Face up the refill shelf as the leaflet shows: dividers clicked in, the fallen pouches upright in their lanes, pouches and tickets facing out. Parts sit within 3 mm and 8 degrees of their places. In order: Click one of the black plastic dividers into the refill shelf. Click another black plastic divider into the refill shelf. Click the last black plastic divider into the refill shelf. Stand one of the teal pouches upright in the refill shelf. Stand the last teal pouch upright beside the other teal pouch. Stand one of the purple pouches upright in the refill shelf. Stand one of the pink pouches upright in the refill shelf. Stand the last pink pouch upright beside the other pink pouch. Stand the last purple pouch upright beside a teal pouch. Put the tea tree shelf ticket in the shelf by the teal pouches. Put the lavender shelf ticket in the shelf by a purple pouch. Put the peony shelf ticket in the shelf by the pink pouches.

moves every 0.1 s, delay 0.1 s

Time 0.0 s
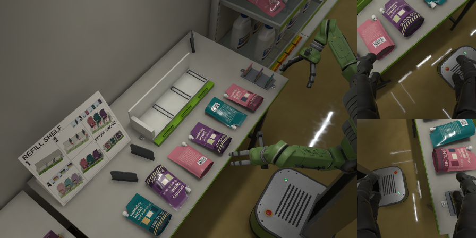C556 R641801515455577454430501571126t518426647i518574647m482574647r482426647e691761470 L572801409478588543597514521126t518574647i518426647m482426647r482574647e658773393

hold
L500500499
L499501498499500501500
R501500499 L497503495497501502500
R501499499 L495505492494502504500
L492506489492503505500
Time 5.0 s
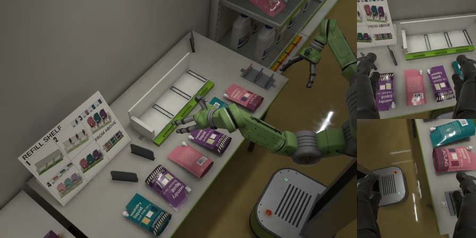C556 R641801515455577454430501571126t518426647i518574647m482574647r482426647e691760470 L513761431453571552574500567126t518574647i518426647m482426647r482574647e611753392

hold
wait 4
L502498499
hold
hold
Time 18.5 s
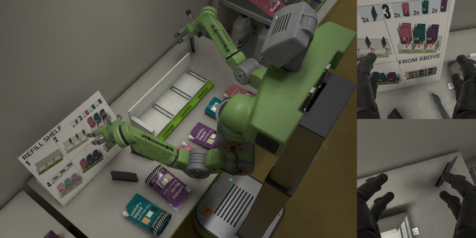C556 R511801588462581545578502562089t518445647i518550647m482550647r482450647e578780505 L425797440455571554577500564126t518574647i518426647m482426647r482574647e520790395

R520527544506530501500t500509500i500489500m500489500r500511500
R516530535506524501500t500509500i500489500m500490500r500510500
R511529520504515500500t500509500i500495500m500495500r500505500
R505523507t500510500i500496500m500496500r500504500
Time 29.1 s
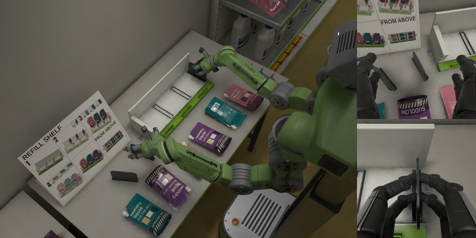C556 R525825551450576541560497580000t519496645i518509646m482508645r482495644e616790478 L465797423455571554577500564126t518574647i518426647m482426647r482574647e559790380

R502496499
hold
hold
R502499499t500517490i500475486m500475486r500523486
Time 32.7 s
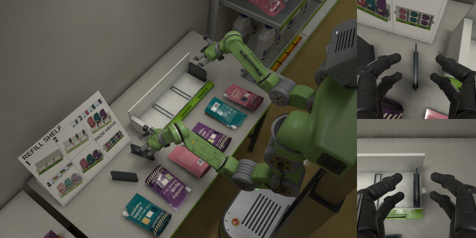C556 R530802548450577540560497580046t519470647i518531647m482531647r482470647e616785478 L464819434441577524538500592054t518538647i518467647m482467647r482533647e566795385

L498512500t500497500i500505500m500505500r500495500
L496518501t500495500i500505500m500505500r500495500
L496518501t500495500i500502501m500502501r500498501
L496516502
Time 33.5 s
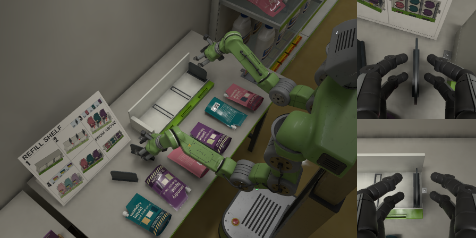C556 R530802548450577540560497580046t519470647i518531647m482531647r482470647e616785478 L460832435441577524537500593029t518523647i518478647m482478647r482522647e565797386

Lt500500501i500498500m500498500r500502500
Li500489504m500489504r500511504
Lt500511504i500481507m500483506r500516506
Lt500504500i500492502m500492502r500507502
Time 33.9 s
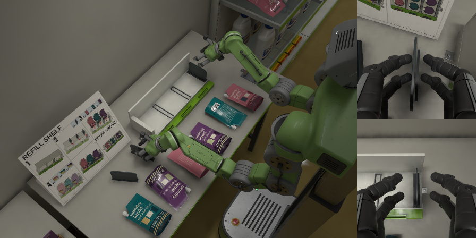C556 R530802548450577540560497580046t519470647i518531647m482531647r482470647e616785478 L459834436440576524536500593022t518520647i518482646m482482646r482518646e565798386

Li500498500m500498500
hold
hold
hold
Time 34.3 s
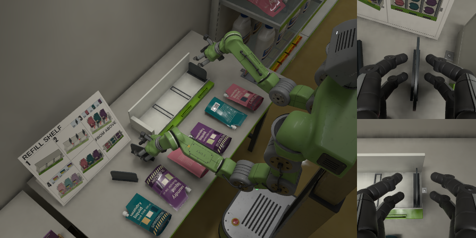C556 R530802548450577540560497580046t519470647i518531647m482531647r482470647e616785478 L459834436440576524537500593029t518522646i518478647m482477647r482522647e565798386

hold
Lt500496501i500505500m500505500r500495500
hold
Lt500496500i500505500m500505500r500495500
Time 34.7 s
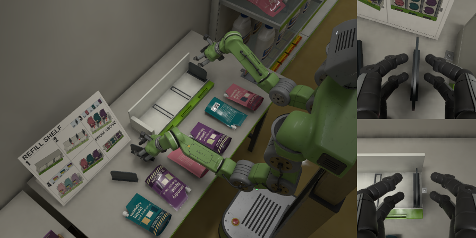C556 R530802548450577540560497580046t519470647i518531647m482531647r482470647e616785478 L459834436440576524537500593027t518522646i518478646m482478647r482522647e565798386

Lt500494500i500505500m500505500r500495500
Lt500494500i500505500m500505500r500495500
Lt500495500i500505500m500505500r500495500
Lt500495500i500505500m500505500r500495500
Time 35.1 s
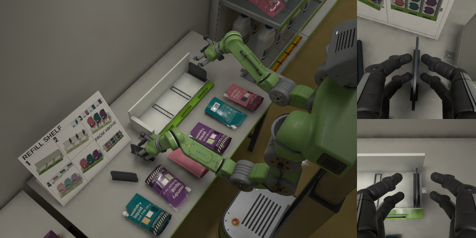C556 R530802548450577540560497580046t519470647i518531647m482531647r482470647e616785478 L459834436440576524537500593012t518514647i518486647m482485647r482515647e565798386

Lt500495500i500505500m500505500r500495500
Lt500495500i500505500m500505500r500495500
Lt500495500i500505500m500505500r500494500
Lt500499500i500505500m500503500r500494500
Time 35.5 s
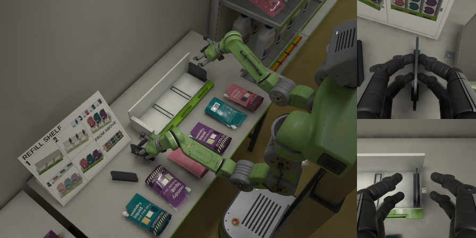C556 R530802548450577540560497580046t519470647i518531647m482531647r482470647e616785478 L459834436440576524537500593002t518509647i518491647m482490647r482509647e565798386

Lt500487494i500518491m500518491r500483491
Lt500475485i500534477m500534477r500467477
Lt500466476i500544463m500544463r500457463
L500496500m500543465r500458465
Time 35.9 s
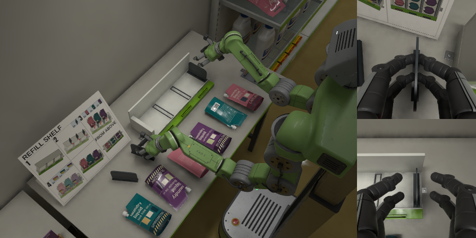C556 R530802548450577540560497580046t519470647i518531647m482531647r482470647e616785478 L459834436440576524537500593000t518507646i518493646m482492646r482506646e565798386

L501490500t500469477i500542465r500459466
L501481500m500542466
L501474499t500469478
L501467499
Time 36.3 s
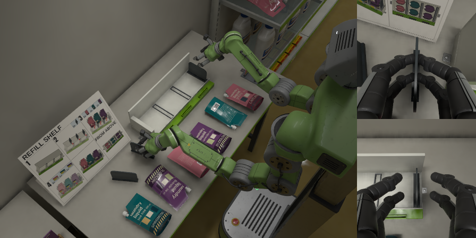C556 R530802548450577540560497580046t519470647i518531647m482531647r482470647e616785478 L459829436440576524537500593000t518506646i518493646m482493646r482506646e565797386

L501462499
L500464500
L500472500
L501482500
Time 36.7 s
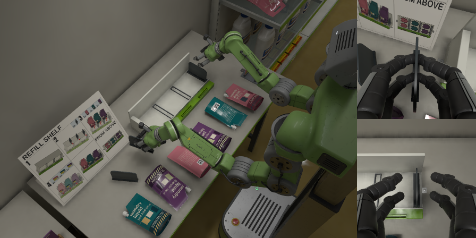C556 R530802548450577540560497580046t519470647i518531647m482531647r482470647e616785478 L459814436440576524537500593000t518506646i518493646m482493646r482506646e562793387

hold
hold
hold
hold
L505493510500502500500
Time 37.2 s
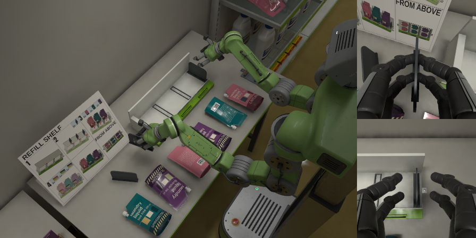C556 R530802548450577540560497580046t519470647i518531647m482531647r482470647e616785478 L459811436440576524537500593000t518506646i518493646m482493646r482506646e561792388

L510487523500503500500e496497509
L515482536500505500500e495495514
L519481544500506500500e494493518
L521484551500507500500e494491521
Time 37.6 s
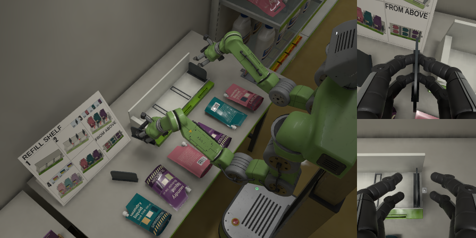C556 R530802548450577540560497580046t519470647i518531647m482531647r482470647e615785478 L463807444441576526540500591000t518506646i518493646m482493646r482506646e560791391

L523491555500507500500e496493522
L523499556500508500500
L523506555500508500500
L523514554500508500500
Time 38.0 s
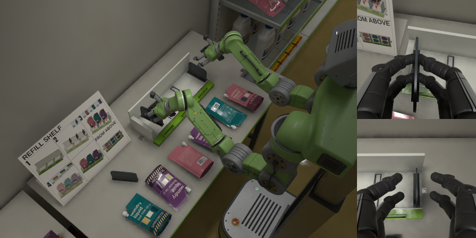C556 R530802548450577540560497580046t519470647i518531647m482531647r482470647e615785478 L472803467444577531549501587000t518506646i518493646m482493646r482506646e559788400

L522520550500507500500
L517526541501506500500
L513528529501505500500
L507527515
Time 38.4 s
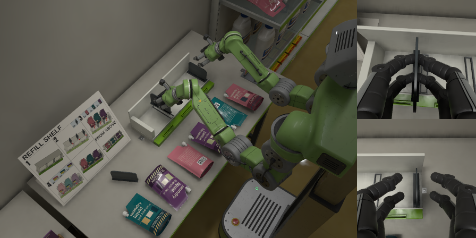C556 R530802548450577540560497580046t519470647i518531647m482531647r482470647e615785478 L481812489447577536558501582000t518506646i518493646m482493646r482506646e559787408

L503521505
L501512499
Li500543464r500459467
hold
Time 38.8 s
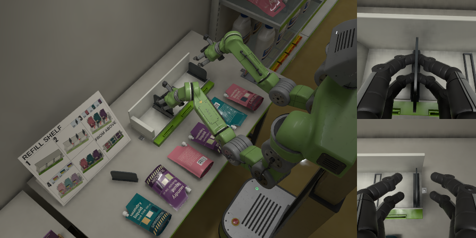C556 R530802548450577540560497580046t519470647i518531647m482531647r482470647e616785478 L482821493448577537560501580000t518506646i518493646m482493646r482506646e560789409

hold
L499505500
L498511501
L499513500
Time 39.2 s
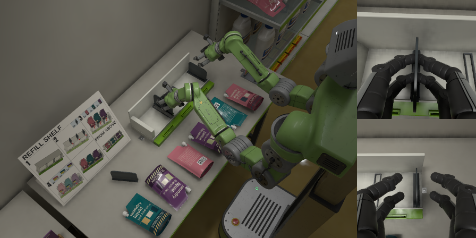C556 R530802548450577540560497580046t519470647i518531647m482531647r482470647e615785478 L482821493448577538560501580000t518506646i518493646m482493646r482506646e560789409

L500510499
L500509499
L501509499
L501511499
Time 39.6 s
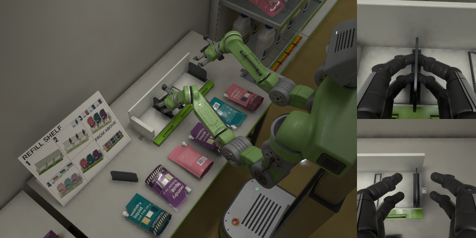C556 R530802548450577540560497580046t519470647i518531647m482531647r482470647e615785478 L482826494448577538560501580000t518506646i518493646m482493645r482506646e560790409

L501514499
L501515498
L500514499i500542465r500459466
hold
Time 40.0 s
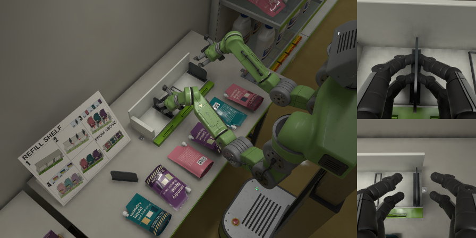C556 R530801548450577540560497580046t519470647i518531647m482531647r482470647e615785478 L482827494447576539560500580000t519506646i518493646m482493645r482506645e560791409

hold
L500509499
L500504499
L500500499
L500496499
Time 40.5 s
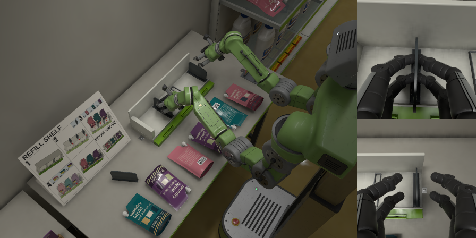C556 R530802548450577540560497580046t519470647i518531647m482531647r482470647e615785478 L482827494448576538560501580000t519506645i518493646m482493645r482506645e560791409

L500495499
hold
hold
L500498500t500483491i500525486m500524486r500476486
L500499500t500499500i500501500m500501500r500499500
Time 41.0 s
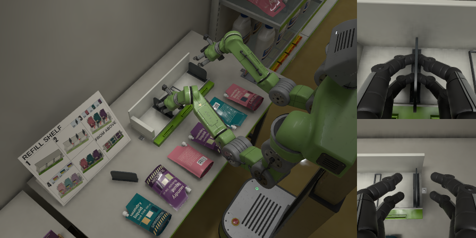C556 R530802548450577540560497580046t519470647i518531647m482531647r482470647e616785478 L482827494448577538560501580000t518506645i518493646m482493645r482506645e560791409

L500500499t500501500i500499500m500499500r500501500
Lt500501500i500499500m500499500r500501500
Lt500501499i500499499m500499499r500501499
L500499500t500502499i500498499m500498499r500501499
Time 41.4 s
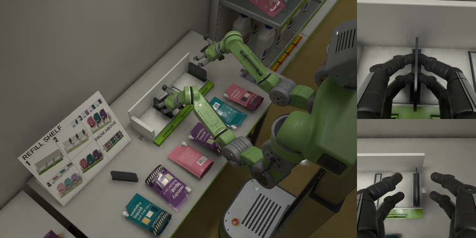C556 R530801548450577540560497580046t519470647i518531647m482531647r482470647e615785478 L482826493448576538560501580001t518508646i518491646m482491646r482508646e560790409

L502489498t500509500i500491500m500491500r500509500
L504478497t500517500i500486500m500485500r500517500
L505472496t500519501i500482501m500482501r500520501
L506471496t500514501i500486501m500486501r500515501
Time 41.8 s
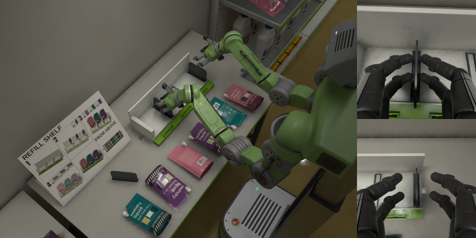C556 R529802548450577540560497580046t519470647i518531647m482531647r482470647e615785478 L482822493448577538560501580018t518517646i518483646m482483646r482516646e560790409

L506468495
L506467495i500496500
L505471496
L504478496
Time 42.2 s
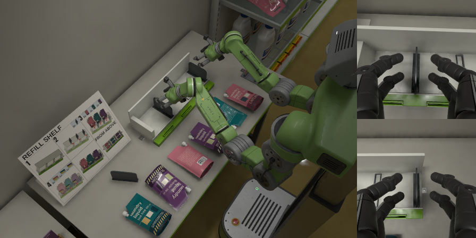C556 R530802548450577540560497580046t519470647i518531647m482531647r482470647e615785478 L485809491448576538560501580045t518531647i518470647m482470647r482530647e561786409

L503488497
hold
hold
L500499500
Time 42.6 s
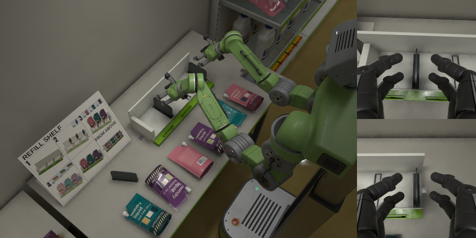C556 R530802548450577540560497580046t519470647i518531647m482531647r482470647e615785478 L486804491448577538560501580045t518531647i518469646m482470647r482530647e561785409

L499499497
L495500487500498500500
L490501474500496500500
Re499499501 L483503460500493500500e500510483
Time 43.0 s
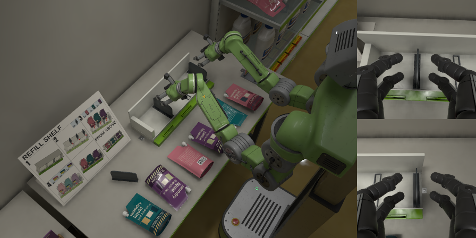C556 R530802548450577540560497580046t519470647i518531647m482531647r482470647e615785478 L485804489448577537559501581045t518531647i518469646m482470647r482530647e560785408

L478505450500491500500
L476505445500490500500
L475504443500490500500
L475505442500490500500
